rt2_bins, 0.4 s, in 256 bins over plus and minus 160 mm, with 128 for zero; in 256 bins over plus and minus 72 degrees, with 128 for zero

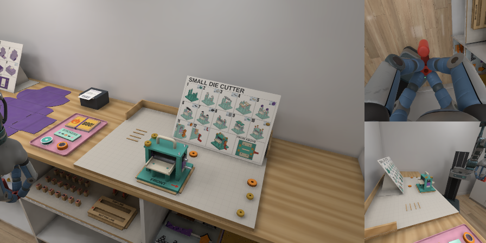R 571 163 206, 0 0 -100, -18 -98 0, 13, tips 0 -15 158, 18 0 157, 0 17 158, -15 0 157. Base. Camera -1 -31 711, 77 -36 -52, -39 -92 5

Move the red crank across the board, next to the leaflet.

0 128 128 128 128 128 128 255 128 128 128 128 129 128 129 128 127 127 128 128 147 128 124
